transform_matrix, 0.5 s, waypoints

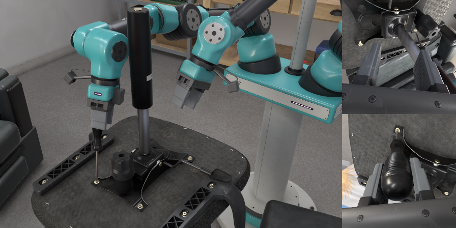R 891 -113 966, 25 3 -97, -81 -54 -23, 33. L 720 16 1000, 47 -13 -87, 88 8 47, 49. Camera 1319 519 1450, -63 -57 -53, -67 74 0
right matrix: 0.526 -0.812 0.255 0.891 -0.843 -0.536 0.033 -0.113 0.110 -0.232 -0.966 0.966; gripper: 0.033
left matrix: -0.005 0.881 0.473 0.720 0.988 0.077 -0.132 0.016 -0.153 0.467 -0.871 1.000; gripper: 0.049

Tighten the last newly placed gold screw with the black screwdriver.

right matrix: 0.934 -0.241 0.263 0.891 -0.260 -0.965 0.037 -0.113 0.244 -0.103 -0.964 0.970; gripper: 0.000
left matrix: -0.005 0.881 0.473 0.720 0.988 0.077 -0.132 0.016 -0.153 0.466 -0.871 1.000
